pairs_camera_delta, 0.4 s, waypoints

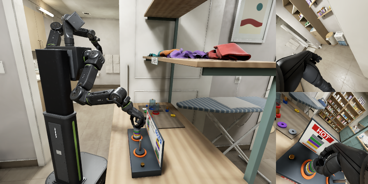R -5 186 737, -2 96 27, 100 2 1, 18, tips 12 24 104, 20 54 105, 5 55 105, -9 36 47, -18 35 42. L -406 -400 1393, -2 96 27, -31 25 -92, 81, tips 13 10 103, 18 -89 104, 3 -90 105, -11 -90 102, -24 -88 86. Base. Camera 493, 2 -96 -27

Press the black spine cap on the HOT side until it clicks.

R: position x=+10 y=-20 z=-7 grip=+12 thumb thumb_x=+0 thumb_y=-6 thumb_z=+0 index index_x=+0 index_y=+6 index_z=+0 middle middle_x=+0 middle_y=+6 middle_z=+0 ring ring_x=+0 ring_y=-1 ring_z=+4 little little_x=+1 little_y=-2 little_z=+5 | L: position x=-1 y=+0 z=+0 | base forward=+0 left=+0 turn_left=+0.0
